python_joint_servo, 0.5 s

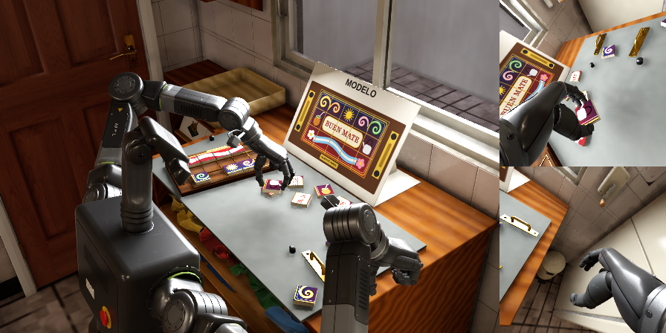R joints 149 83 -99 121 -93 96 -133, 412 -381 1035, 0 0 -100, 98 -20 0, 58, tips 15 10 125, 24 83 125, 7 83 126, -10 40 66, -22 39 60. L joints 145 45 -122 110 113 -47 13, 492 119 964, -5 -1 -100, -71 70 3, 43, tips 15 -17 125, 24 -75 126, 6 -76 125, -10 -41 58, -21 -40 53. Torso joints 163. Base. Camera -189 -882 1811, 44 72 -54, 83 -56 -7
right.servo_j([2.601, 1.441, -1.726, 2.108, -1.620, 1.667, -2.318])
right.gripper.move(0.058)
right.move_thumb(0.015, 0.010, 0.125)
right.move_index(0.024, 0.083, 0.125)
right.move_middle(0.007, 0.083, 0.126)
right.move_ring(-0.010, 0.040, 0.066)
right.move_little(-0.022, 0.039, 0.060)
left.servo_j([2.532, 0.778, -2.126, 1.919, 1.979, -0.824, 0.234])
left.gripper.move(0.043)
left.move_thumb(0.015, -0.017, 0.125)
left.move_index(0.024, -0.075, 0.126)
left.move_middle(0.006, -0.076, 0.125)
left.move_ring(-0.010, -0.041, 0.058)
left.move_little(-0.021, -0.040, 0.053)
torso.move(0.163)
base.move(0.000, 0.000, 0.000)

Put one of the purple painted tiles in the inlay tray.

right.servo_j([2.600, 1.441, -1.727, 2.108, -1.622, 1.666, -2.319])
right.move_middle(0.007, 0.084, 0.126)
right.move_little(-0.021, 0.039, 0.060)
left.servo_j([2.582, 1.228, -2.058, 2.080, 1.826, -1.135, 0.360])
left.gripper.move(0.029)
left.move_thumb(0.015, -0.029, 0.123)
left.move_index(0.024, -0.068, 0.125)
left.move_middle(0.006, -0.069, 0.123)
left.move_ring(-0.011, -0.042, 0.056)
left.move_little(-0.021, -0.041, 0.052)
